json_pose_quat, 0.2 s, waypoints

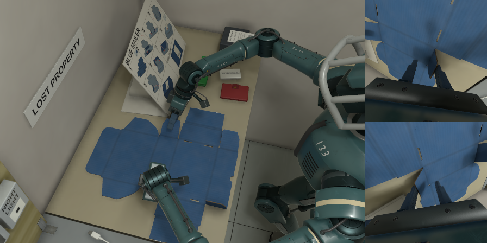R 567 -132 68, 21 34 -92, 3 93 35, 45. L 564 125 70, 23 -35 -91, -5 93 -37, 44. Base. Camera 332 637 1150, 15 -58 -80, -97 -25 0
{"right": {"position": [0.567, -0.132, 0.068], "rotation": [0.103, 0.036, 0.978, 0.177], "gripper": 0.045}, "left": {"position": [0.564, 0.125, 0.070], "rotation": [0.108, -0.045, 0.976, -0.182], "gripper": 0.044}, "base": [0.000, 0.000, 0.000]}

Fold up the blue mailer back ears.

{"right": {"position": [0.568, -0.123, 0.073], "rotation": [0.063, 0.018, 0.979, 0.196], "gripper": 0.044}, "left": {"position": [0.564, 0.113, 0.068], "rotation": [0.069, -0.024, 0.983, -0.170]}}
